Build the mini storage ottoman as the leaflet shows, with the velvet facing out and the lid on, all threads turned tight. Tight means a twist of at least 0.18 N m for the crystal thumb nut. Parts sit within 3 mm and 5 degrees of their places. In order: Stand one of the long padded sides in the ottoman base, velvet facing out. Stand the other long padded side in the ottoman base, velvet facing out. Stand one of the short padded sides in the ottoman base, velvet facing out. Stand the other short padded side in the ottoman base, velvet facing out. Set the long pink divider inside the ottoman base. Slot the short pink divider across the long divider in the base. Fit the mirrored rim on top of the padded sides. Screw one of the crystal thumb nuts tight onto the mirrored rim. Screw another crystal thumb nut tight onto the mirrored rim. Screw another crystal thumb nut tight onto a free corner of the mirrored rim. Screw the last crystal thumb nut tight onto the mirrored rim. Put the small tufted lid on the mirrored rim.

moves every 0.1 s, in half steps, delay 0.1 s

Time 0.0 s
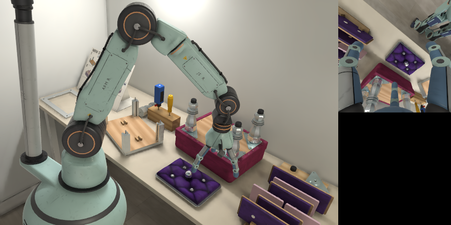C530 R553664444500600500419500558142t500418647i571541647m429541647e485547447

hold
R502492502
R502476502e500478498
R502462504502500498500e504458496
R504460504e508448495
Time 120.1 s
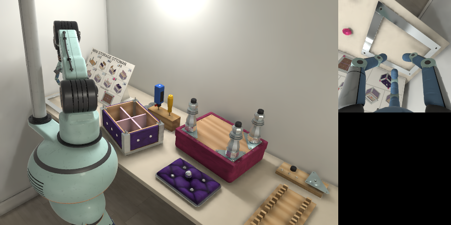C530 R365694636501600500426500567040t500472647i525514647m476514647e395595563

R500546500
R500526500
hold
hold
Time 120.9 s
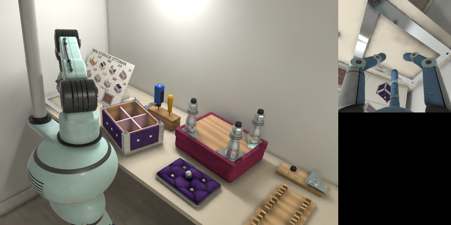C530 R366708637501600500426500567061t500460647i533519647m467519647e395604566

R507562511500502502500t500466500i531518500m469518500
R505558506i522512499m478513499
R502544502t500488499
R500522500
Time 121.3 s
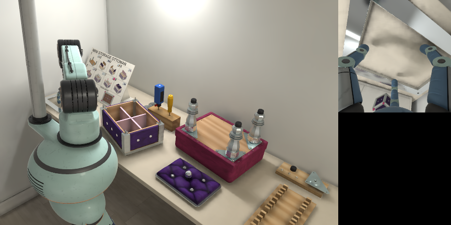C530 R367720638500600500427500568129t500427647i563536647m437536647e395615567

hold
hold
R500500500
hold
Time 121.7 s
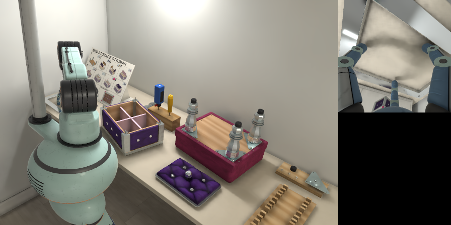C530 R367721638500600500427500568132t500426646i564536647m436537647e395615567

R500504500
R500506500
R500508502
R500508502
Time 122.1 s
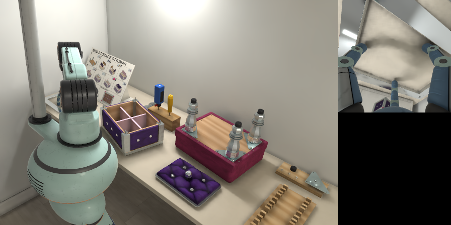C530 R367722638500600500427500568132t500426646i564536647m436537647e395616568

R500510500
R500510498
R500508500
R500500500
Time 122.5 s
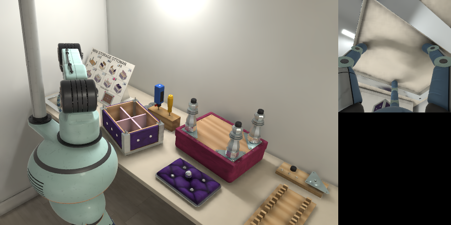C530 R367723638499600500427499568132t500426646i564537646m436537647e395618568

Ri500501500
hold
hold
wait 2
R500502498
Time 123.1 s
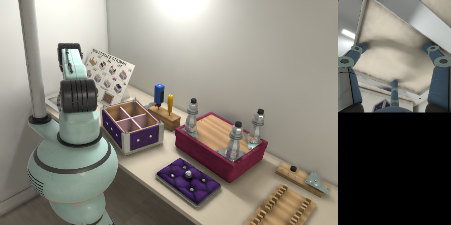C530 R367723638500600500427500568132t500426646i564537646m436537647e395617568

hold
Ri500499500
hold
R500502500
hold
Rt500493500i504503500m496502500
Rt500489497i510506497m491505498
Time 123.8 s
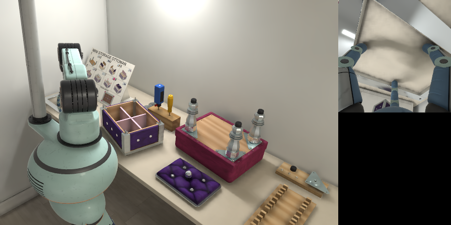C530 R367723638500600500427500568135t500424646i565538646m435538647e395617568

Rt500490496i512507495m491505497
Rt500489495i513507494m491505497
Rt500493497i509505496m491505496
Rt500497499m490506495
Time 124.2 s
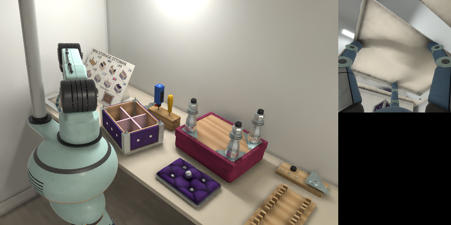C530 R367723638500600500427499568142t500415644i572543645m430541646e395617568

Ri510504496m485508492
Rt500499500i512504494m482509489
Ri515504492m479509487
Ri519504490m478507487
hold
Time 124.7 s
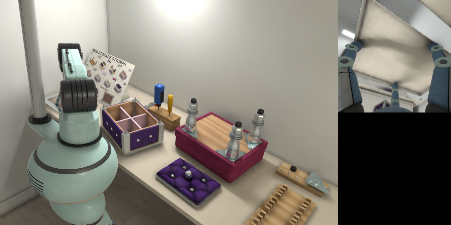C530 R367723638500600500427500568142t500417645i571544645m429544645e395617568

hold
R500476500t500489496i509502496m489503496
R500450500t500484493i515504492m485503493
R498422500t500482491i521505488m481504490
R498400500t500483490i523506487m478507487
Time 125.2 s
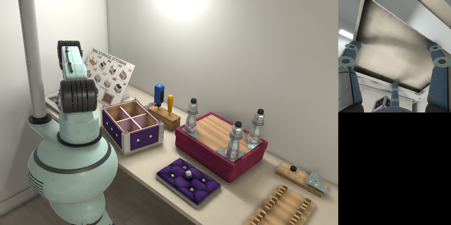C530 R367716638500600500427500568142t500410643i571543646m428541647e395609567

R500390500i522506487m478508487
R500392500t500488493m479509487
R502404496
R509414493
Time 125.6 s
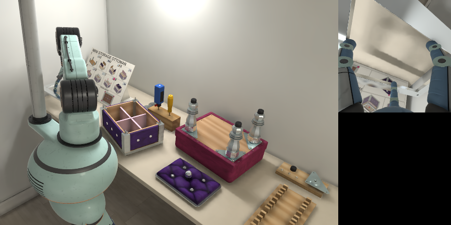C530 R367693638500600501427499568142t500406641i572539646m429538648e397593563

R530438478500502500500
R551464462498504500500
R569482450498506500500
R577494444500506500500
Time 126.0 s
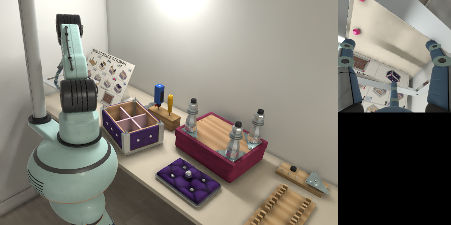C530 R375682632500600500428500570142t500406641i572539646m429539647e404577558

R584498439500506500500
R588498435498506498500
R586498437498506498500
R586498437498506500500
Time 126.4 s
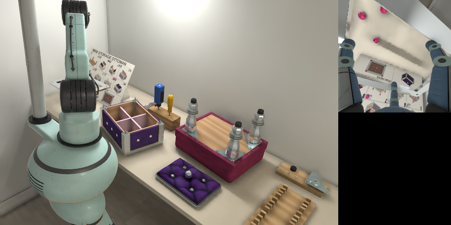C530 R393681618500600501432500573142t500405641i572538646m429539647e414563551

R586498437498506500500
R588498435498506500500
R586498437498506500500
R586498437500506498500
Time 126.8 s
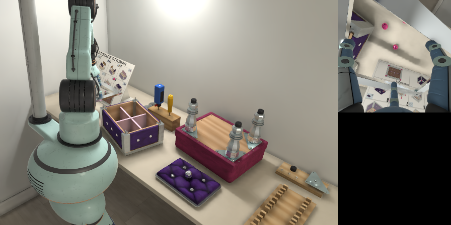C530 R412681604499600500435499576142t500405641i572538646m429539647e424554544

R586498437500506498500
R586498437498506500500
R586498437498506500500
R588498435498506498500
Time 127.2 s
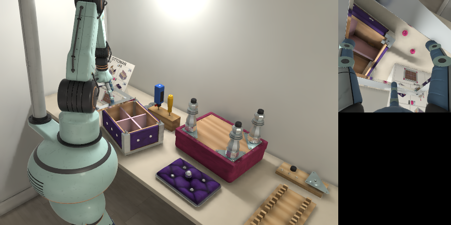C530 R432681590500600500438499579142t500405641i572538646m429539647e434548536

R586498435498506498500
R586498435498506500500
R588498437500506500500
R588498437500506498500
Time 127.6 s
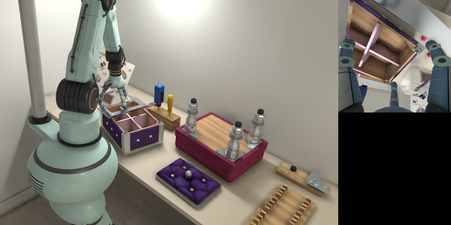C530 R450681576499600500442500581142t500405641i572538646m429539647e443544529

R579500443498506498500
R569502450498506498500
R547512466
R528520480
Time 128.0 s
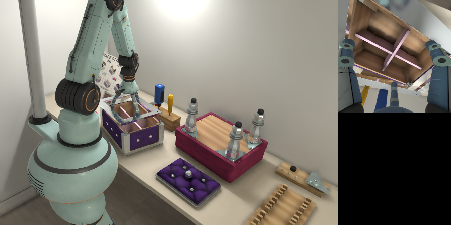C530 R467682564500600500445500584142t500405641i572538646m429539647e451543524

R511516493
hold
R500500500
hold
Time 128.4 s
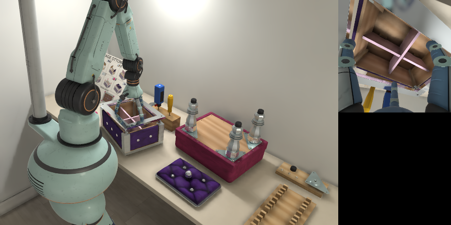C530 R469684562500600501446500584142t500406641i572539646m429540647e452544525

hold
R500500500500502500500
R500500502502502502500
R500498504504500502500
R499500506506500503500
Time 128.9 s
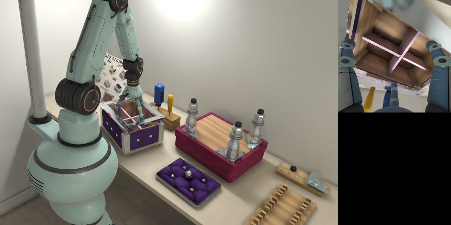C530 R469685562499600502446498584142t500406641i572539646m429540647e452544525

R499502506504502504500
R497504508502504504500
R497502508
R498502504502500500500
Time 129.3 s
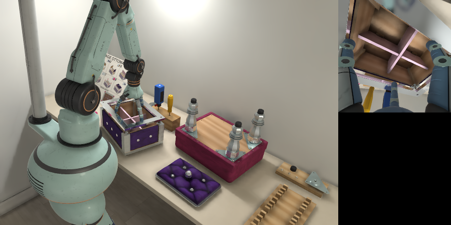C530 R469685564497600504448495585142t500406641i572539646m429540647e453545526

hold
hold
hold
R500500500
R500502500502500500500
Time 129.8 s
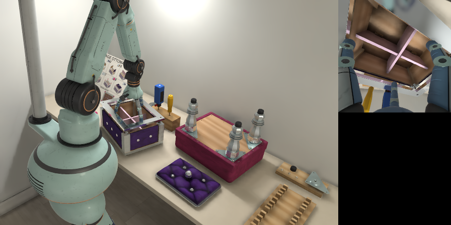C530 R469686564497600505448494585142t500406641i572539646m429540647e453545526

R500506500
R498508500
R498510500
R500510500
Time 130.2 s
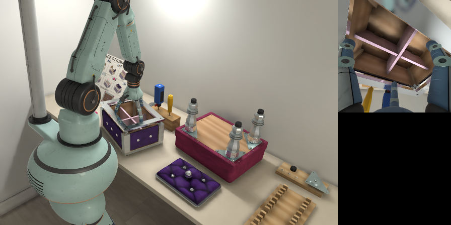C530 R468687564497600506448494585142t500406641i572539646m429540647e454546527

R502510500
R500508500
R500510500
R500510500
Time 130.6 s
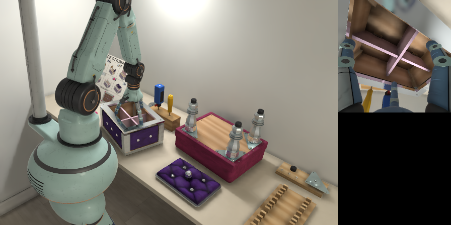C530 R468690564497600506448494585142t500406641i572539646m429540647e455548529

R500510500
R500510500
hold
R500498500
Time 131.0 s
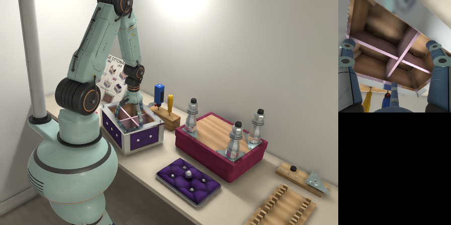C530 R469692564497600506448493585142t500405641i572539646m429540647e456549531

hold
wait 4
R498498498t500512505i497501500m500501499
Rt500525506i487495501m510495500
R500496500i487494501m510495500
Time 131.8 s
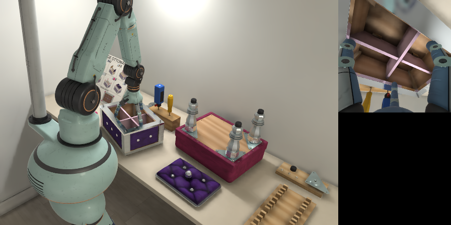C530 R468692564497600506448493585142t500416645i569539646m431539647e455549530

R500494500t500515502i488494501m510494500
R500478500t500507500i489494500m509495499
R496458502t500504500i490494500m509495500
R475446506500498500500t500504500i490494500m510495500
